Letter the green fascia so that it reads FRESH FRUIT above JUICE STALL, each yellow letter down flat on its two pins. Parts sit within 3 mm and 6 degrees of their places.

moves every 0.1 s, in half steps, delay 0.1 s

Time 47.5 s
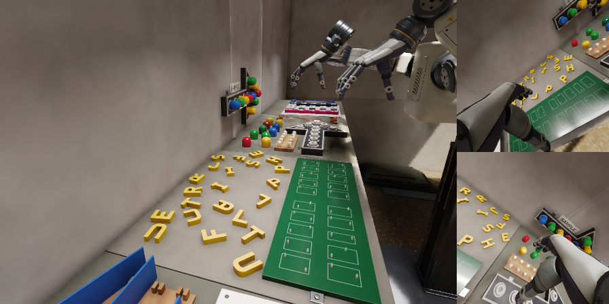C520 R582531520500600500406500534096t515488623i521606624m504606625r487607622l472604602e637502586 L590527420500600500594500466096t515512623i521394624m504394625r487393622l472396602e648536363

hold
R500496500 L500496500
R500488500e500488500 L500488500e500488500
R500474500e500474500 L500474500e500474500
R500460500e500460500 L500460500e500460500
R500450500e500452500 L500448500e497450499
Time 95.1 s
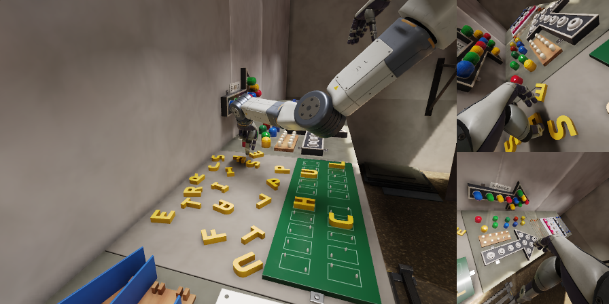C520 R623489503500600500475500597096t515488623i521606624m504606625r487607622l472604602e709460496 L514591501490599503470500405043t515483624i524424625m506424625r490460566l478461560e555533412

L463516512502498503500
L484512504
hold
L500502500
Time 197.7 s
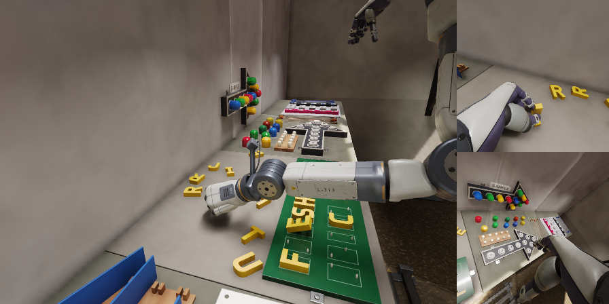C520 R623489503500600500475500597096t515488623i521606624m504606625r487607622l472604602e709460496 L491596409487570570598500518000t516463624i517442626m507455563r490457556l478459551e594547344

Lt500504500i501497500r500501500
Lt500507500i500494500m500500501r500501501l500500501
Lt500515500i499485499m500501505r500501504l500501501
Lt499512500i498488500m500500506l500502505
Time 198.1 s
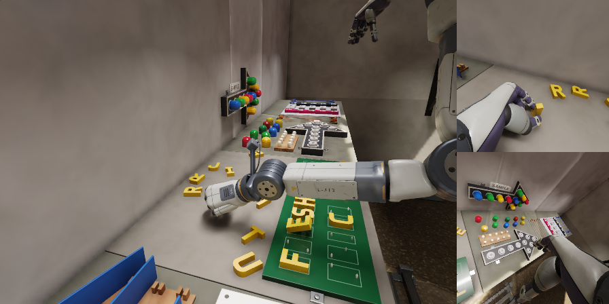C520 R623489503500600500475500597096t515488623i521606624m504606625r487607622l472604602e709460496 L491597409488571570598500518011t516471624i517435626m507455564r490459557l478459551e594547344

Li498493500m500500506r500501507l500501504
Lm500500506l501501506
Lr500500504l501500504
L499498503497500499500m499501504r500500502l501500504
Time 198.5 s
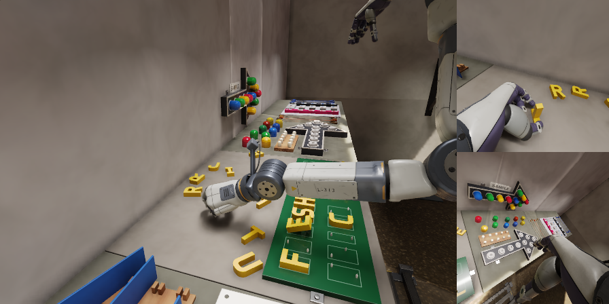C520 R623489503500600500475500597096t515488623i521606624m504606625r487607622l472604602e709460496 L491597409488570570598500518022t515479624i515427626m507456572r490460564l479461558e594547344

L500492504485502497500m499500501r500500502l500500502
L500486507469502495500m500501501
L498482508456500491500
L498482508448498490500
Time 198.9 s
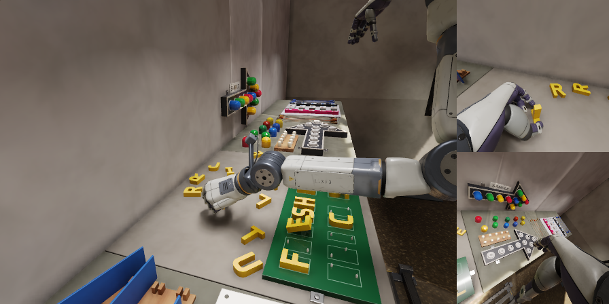C520 R623489503500600500475500597096t515488623i521606624m504606625r487607622l472604602e709460496 L491595409491581557599500517022t515479624i515427626m506457574r490460566l479461560e594550349

L496484509441498490500
L497486511438500489500
L495488512436500488500
L495492512437500487500
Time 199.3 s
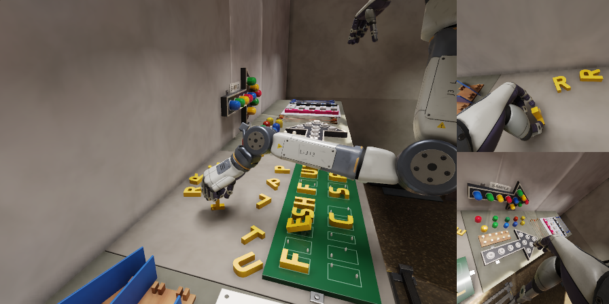C520 R623489503500600500475500597096t515488623i521606624m504606625r487607622l472604602e709460496 L490593410496598522598500517022t515479624i515428626m507457574r490460566l479461560e586551357

L496496514437500487500
L496500514437500487500
L498504513436500488500
L498506513437500487500
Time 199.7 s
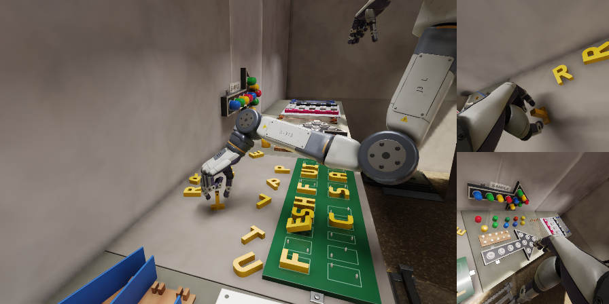C520 R623489503500600500475500597096t515488623i521606624m504606625r487607622l472604602e709460496 L490593411503598480598500518022t515479624i515428626m507457574r490460566l479461560e573549367

L498508513439500486500
L497510511443500489500
L497514511446500490500
L499514510451500491500
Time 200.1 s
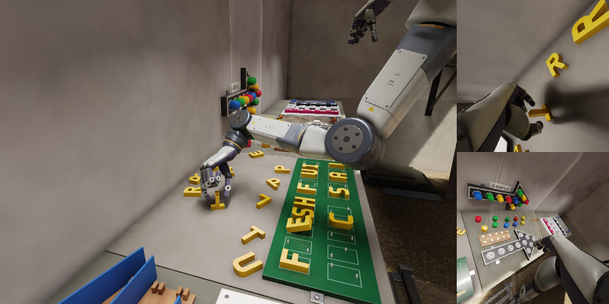C520 R623489503500600500475500597096t515488623i521606624m504606625r487607622l472604602e709460496 L490594411510583445598500518022t515479624i515428626m507457574r490460566l479461560e564545380

L500516507458500492500
L499514505468502493500
L499510503482502497500
hold
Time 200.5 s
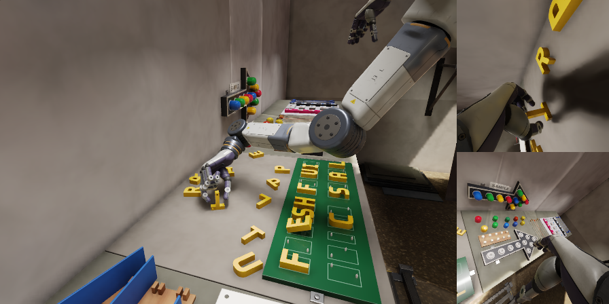C520 R623489503500600500475500597096t515488623i521606624m504606625r487607622l472604602e709460496 L490596412513567427599500517022t515479624i515428626m507457574r490460566l479461560e561543390

hold
hold
L501500502500504500500t500498500i500503500
L503502505499508498500t500497500
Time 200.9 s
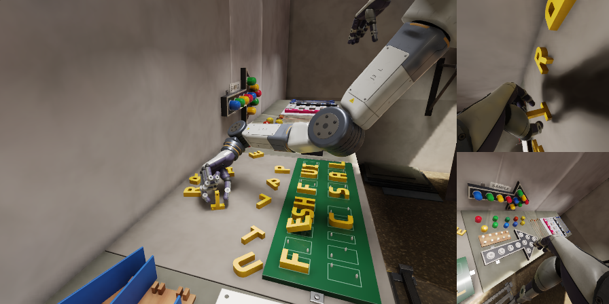C520 R623489503500600500475500597096t515488623i521606624m504606625r487607622l472604602e709460496 L490596412512567427599500516021t515479624i515428626m507457574r490460566l479461560e561543390

Lt501493499i501508498m500500498r500500498l500500498
L503502501500504500500t500496500i500506500m500499500r499500500l501500500
Lt500497500m500500501
Lt499498501r500500501l500500501
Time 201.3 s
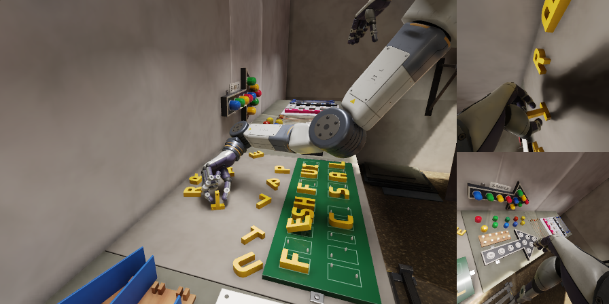C520 R623489503500600500475500597096t515488623i521606624m504606625r487607622l472604602e709460496 L490596412510567426599500513013t515473624i516435625m507456574r490460566l479461559e561544389

Lt500497500i500505500
Lt500496500i500506500
Lt500495500i500506500
Li501506500
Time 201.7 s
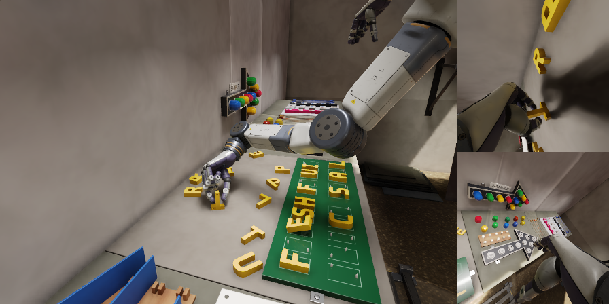C520 R623489503500600500475500597096t515488623i521606624m504606625r487607622l472604602e709460496 L490596412510567426599500513006t515469624i516440626m507457575r490460566l478461560e561544389

Lt500496500i501506500
Lt500496500i501506500
Lt500498500i500502500
Lt500495498i501506497m500500499
